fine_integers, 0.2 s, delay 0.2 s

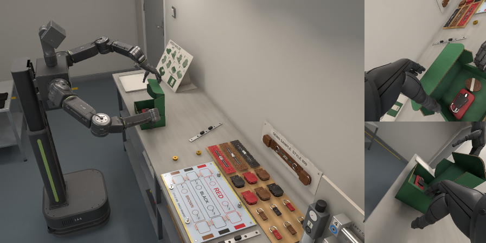R 545 -249 894, 7 28 -96, 20 93 29, 71, tips 12 -2 105, 17 81 105, 3 82 104, -11 81 102, -24 82 89. L 607 -62 1071, -5 2 -100, -95 30 5, 81, tips 12 10 103, 18 -87 105, 3 -90 106, -11 -90 102, -24 -88 86. Base. Camera 188 -1796 1947, 28 78 -55, 94 -33 1
54485,-24865,89391,3299,30521,4521,7117,1218,-179,10490,1742,8149,10506,300,8247,10416,-1074,8138,10208,-2365,8206,8888,60666,-6221,107097,18383,-25060,-671,8060,1228,998,10318,1778,-8724,10488,323,-8990,10558,-1084,-8995,10175,-2391,-8782,8579,0,0,0

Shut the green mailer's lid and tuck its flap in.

54457,-24805,88661,3304,30622,4333,7082,1213,-194,10501,1737,8042,10554,373,8038,10567,-1078,8119,10210,-2366,8301,8863,62084,-6904,104374,18276,-24808,-1190,8060,1235,1018,10312,1780,-8931,10467,329,-9007,10555,-1079,-9013,10170,-2370,-8712,8620,-3,4,2
